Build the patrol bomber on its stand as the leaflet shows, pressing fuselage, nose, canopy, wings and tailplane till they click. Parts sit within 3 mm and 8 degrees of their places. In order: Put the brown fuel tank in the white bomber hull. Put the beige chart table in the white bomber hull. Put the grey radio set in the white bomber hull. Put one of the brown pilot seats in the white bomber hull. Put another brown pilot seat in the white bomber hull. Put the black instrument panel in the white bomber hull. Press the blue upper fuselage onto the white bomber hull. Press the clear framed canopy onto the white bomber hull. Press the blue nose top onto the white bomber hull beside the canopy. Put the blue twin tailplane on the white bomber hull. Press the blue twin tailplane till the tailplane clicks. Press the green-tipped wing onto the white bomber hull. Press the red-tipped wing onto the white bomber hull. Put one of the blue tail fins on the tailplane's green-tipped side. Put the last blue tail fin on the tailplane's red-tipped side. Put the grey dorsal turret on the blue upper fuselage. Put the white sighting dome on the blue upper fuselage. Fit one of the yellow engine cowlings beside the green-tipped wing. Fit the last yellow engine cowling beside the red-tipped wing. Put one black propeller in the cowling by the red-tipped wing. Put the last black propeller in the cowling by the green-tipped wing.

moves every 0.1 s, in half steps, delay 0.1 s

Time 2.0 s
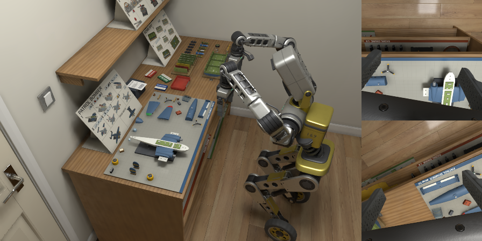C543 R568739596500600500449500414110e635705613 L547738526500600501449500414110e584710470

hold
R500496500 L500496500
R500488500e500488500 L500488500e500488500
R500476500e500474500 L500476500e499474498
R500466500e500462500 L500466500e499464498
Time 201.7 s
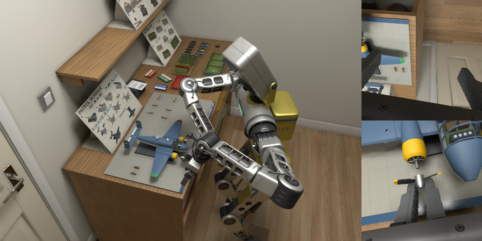C543 R495798498439577519530500595012e503722546 L502746436470594516453500412110e575702383

hold
hold
R494500502
R491500504
R489500504
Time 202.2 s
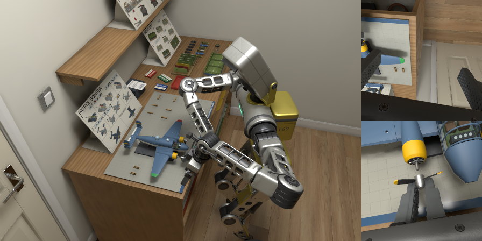C543 R494798498439577519530500595012e503722546 L502746436470594516453500412110e575702383

R490500502
R492500501
R494500502
R493500503
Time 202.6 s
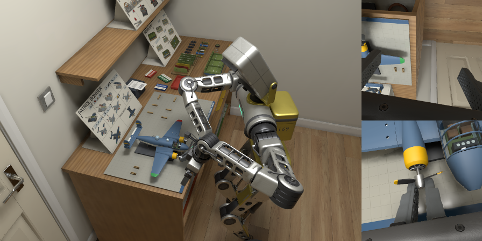C543 R492798499439577519530500595012e503721547 L502746436470594516453500412110e575702383

R491500504
R489500504
R491500504
hold
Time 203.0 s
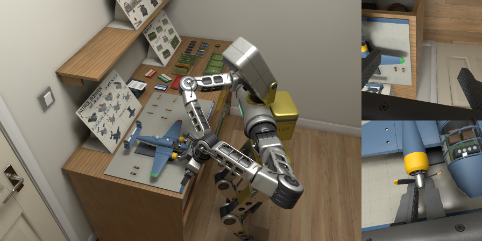C543 R490798500439577519530500595012e502721549 L502746436470594516453500412110e575702383

hold
hold
R498500501500500500510
R498500501500500500508
hold
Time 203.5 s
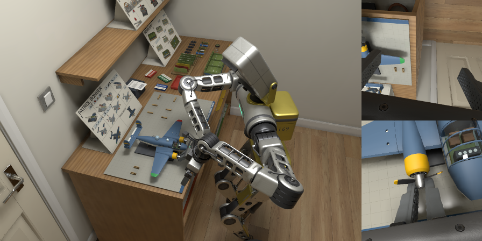C543 R490798500439577519530500595012e502721549 L502746436470594516453500412110e575702383

hold
hold
hold
R515500494
R527498492
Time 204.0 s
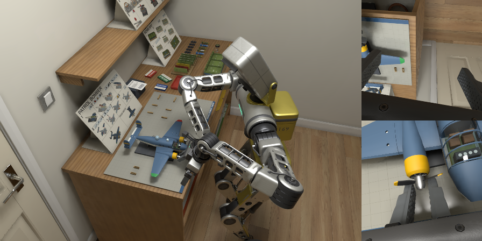C543 R490798500439577519530500595020e502721549 L502746436470594516453500412110e575702383

R521486494
R507472497
R500456500
R502442499500500500540
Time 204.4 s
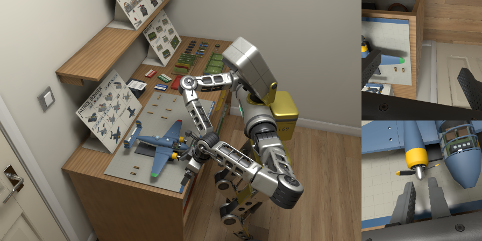C543 R494793498439577519530500596020e503720548 L502746436470594516453500412110e575702383

R515424494501500502540
R531416490501500502536e510446494
R540420487e514444486
R540430487e521438481
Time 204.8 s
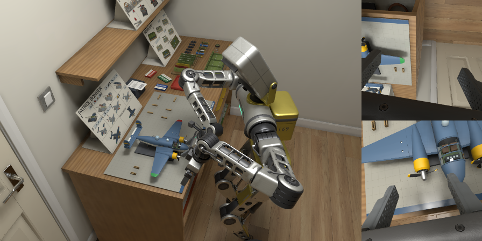C543 R498777497438576519529500596071e504711549 L502746436470594516453500412110e575702383

R531448490e520450484
R521466494
R510484498
hold
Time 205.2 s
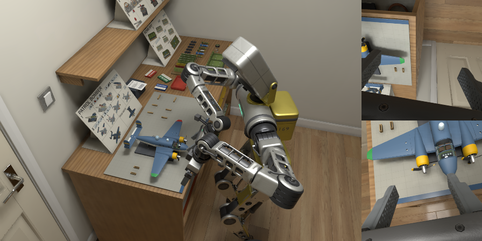C543 R504767495438576519530500596071e507701546 L502746436470594516453500412110e575702383

hold
hold
hold
hold
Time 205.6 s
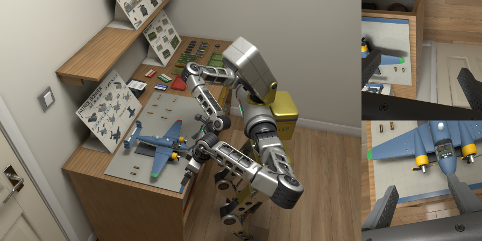C543 R504767495438576519530500595071e507701546 L502746436470594516453500412110e575702383

hold
hold
hold
hold
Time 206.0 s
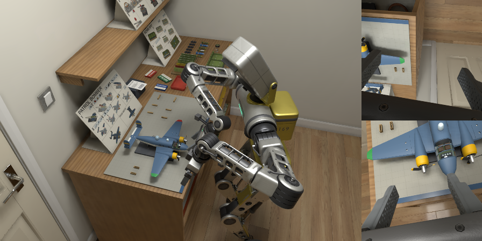C543 R504767495438576519530500595071e507701545 L502746436470594516453500412110e575702383

done
